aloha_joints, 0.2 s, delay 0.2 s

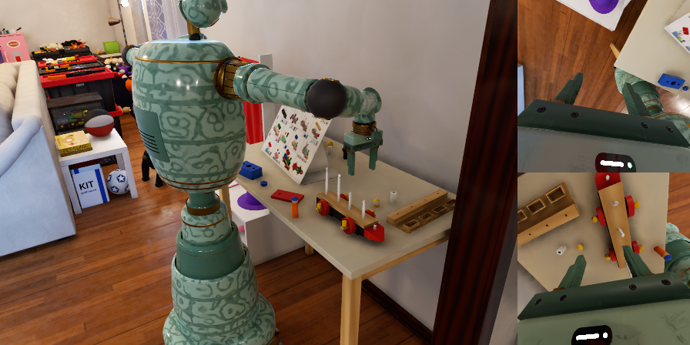R joints 81 95 -93 118 -123 88 -76, 320 -467 181, 0 0 -100, -96 26 0, 68. L joints 95 95 -81 121 135 -120 68, 324 454 309, 0 0 -100, 1 -100 0, 72. Torso joints 375. Base. Camera -605 -1150 711, 55 72 -43, 78 -63 -6
[1.649, 1.657, -1.410, 2.111, 2.361, -2.089, 1.184, 0.65, 1.406, 1.652, -1.620, 2.061, -2.150, 1.536, -1.326, 0.62, 0.375, 0.000, 0.000, 0.000]

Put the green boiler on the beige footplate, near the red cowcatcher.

[1.650, 1.658, -1.409, 2.112, 2.362, -2.090, 1.185, 0.65, 1.406, 1.653, -1.620, 2.062, -2.150, 1.534, -1.325, 0.62, 0.375, -0.002, 0.016, -0.174]
